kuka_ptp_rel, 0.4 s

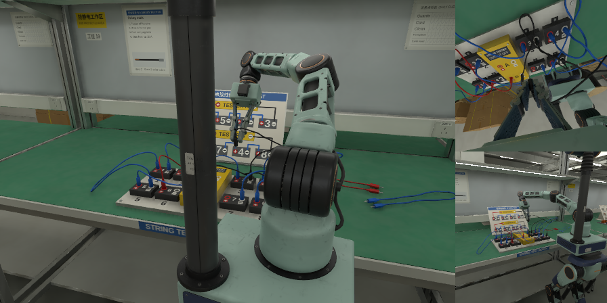R joints 2 67 71 56 -29 114 -126, 438 262 1044, -64 -3 -76, 4 -100 0, 12. Torso joints 351. Base. Camera -428 -50 1357, 86 34 -37, 37 -93 -1

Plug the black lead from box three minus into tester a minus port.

PTP_REL {A1 -12.15, A2 -0.53, A3 -20.43, A4 -5.96, A5 13.48, A6 -2.00, A7 -8.88}
GRIP(0.3)
SET_torso({t1 0.9})
